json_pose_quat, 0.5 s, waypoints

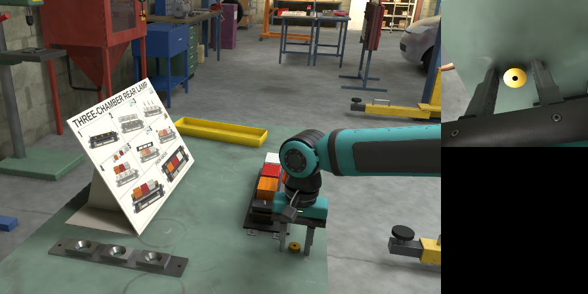R 300 -281 12, 0 0 -100, 92 -39 0, 42. Camera 604 386 546, -18 -90 -39, -98 18 3
{"arm": {"position": [0.300, -0.281, 0.012], "rotation": [0.000, -0.834, -0.551, 0.000], "gripper": 0.042}}

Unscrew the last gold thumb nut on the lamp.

{"arm": {"position": [0.299, -0.290, 0.053], "rotation": [0.001, -0.832, -0.555, 0.000]}}
